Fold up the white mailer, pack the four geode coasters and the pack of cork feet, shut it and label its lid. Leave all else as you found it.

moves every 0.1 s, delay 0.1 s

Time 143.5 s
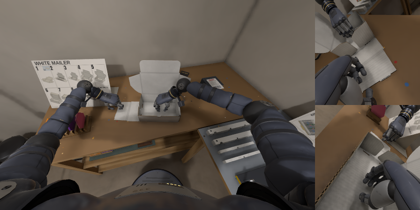C552 R506638350501600499400501504021t515529625i521565626m505565625r488566622l473568610e591580304 L431641354509600499400509504019t516476607i517429608m506456574r490460566l479461560e391598282 E501552

R500510500
R501513499
R501514499t500500499
hold
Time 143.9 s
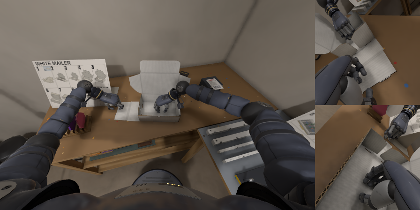C551 R505641351500600501400500504022t515528625i521565625m505565625r488566622l473568610e590580305 L431641355509600500400509504019t516476607i517429608m506456574r490460566l479461560e391599283 E501552

R501514499i500501500 L499501502
Rm499501500
Rt500503500i500500501m499500500
R502513499t500508499i500497500m500498500 L501501502
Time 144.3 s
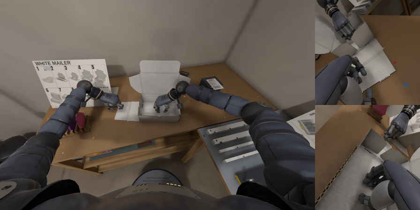C551 R505641351500600500400500504023t515526624i521564625m504565625r488566622l473568610e590580305 L431641355509600500400509504019t516476607i517429608m506456574r490460566l479461560e391598283 E501552

Rt501514497i500494499m500497499 L501502503
Rt501516496i500494498 L501502504
Rt501512497i500496498
Rt499491502i500505501m500503501
